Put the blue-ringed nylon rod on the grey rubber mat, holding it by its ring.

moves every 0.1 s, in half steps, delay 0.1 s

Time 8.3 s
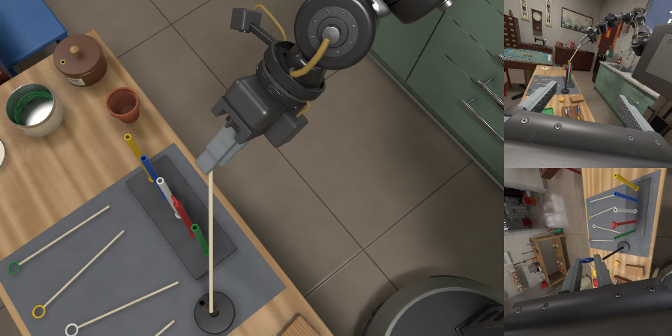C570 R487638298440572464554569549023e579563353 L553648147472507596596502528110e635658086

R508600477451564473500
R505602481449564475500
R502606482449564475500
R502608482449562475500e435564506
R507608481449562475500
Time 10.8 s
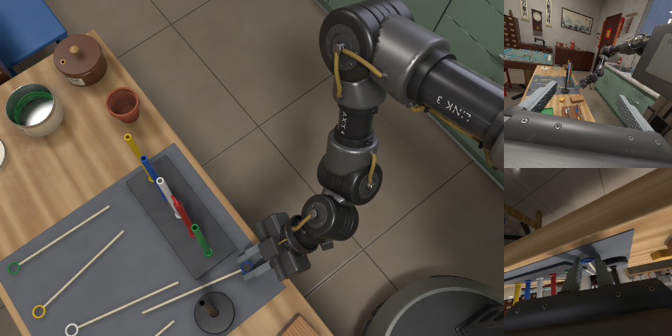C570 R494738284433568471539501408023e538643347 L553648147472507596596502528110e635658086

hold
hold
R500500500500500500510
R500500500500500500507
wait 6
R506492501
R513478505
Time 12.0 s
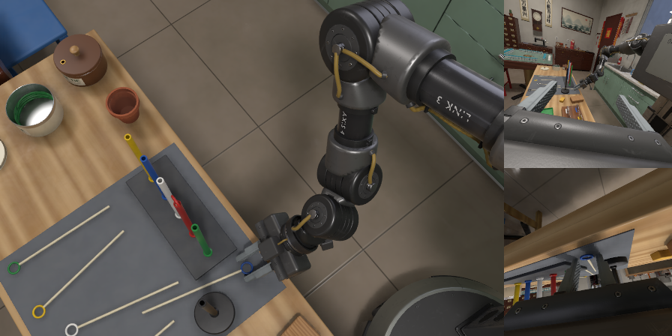C570 R494738284433568471540501408030e538643347 L553648147472507596596502528110e635658086

R524458510500500500530
R533438515
R543424517
R547416520
R543420519
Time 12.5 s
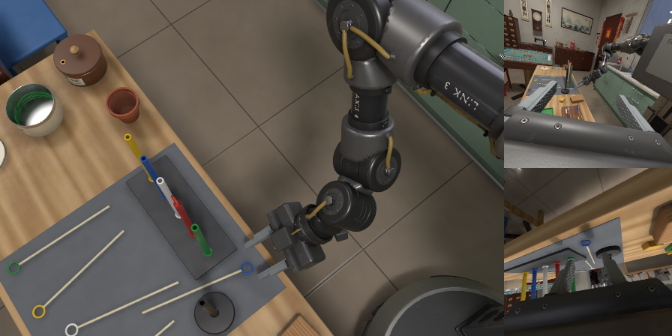C570 R500727286433568472539501408057e540634352 L553648147472507596596502528110e635658086

R535432515
R524454510
R511478505
hold
hold
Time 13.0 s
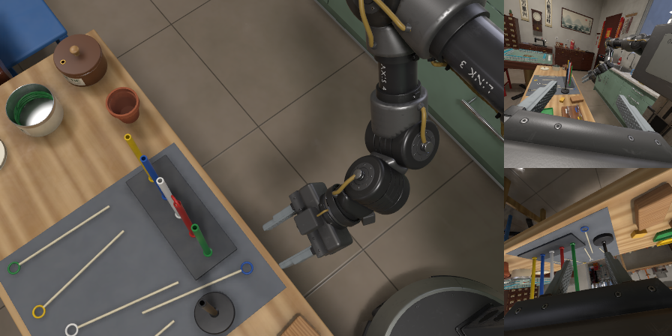C570 R508712290433568472539501408060e543622355 L553648147472507596596502528110e635658086

hold
hold
hold
hold
hold
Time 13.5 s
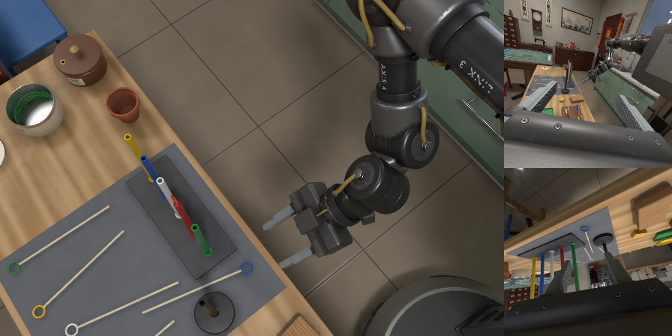C570 R508712290433568471540500408060e542622355 L553648147472507596596502528110e635658086

hold
hold
hold
hold
hold
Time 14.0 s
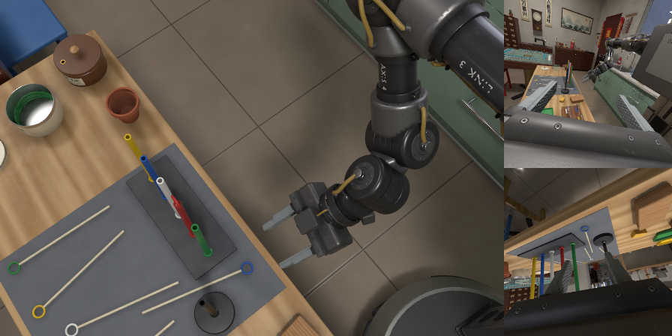C570 R508712290433568471540500408060e543622355 L553648147472507596596502528110e635658086

done
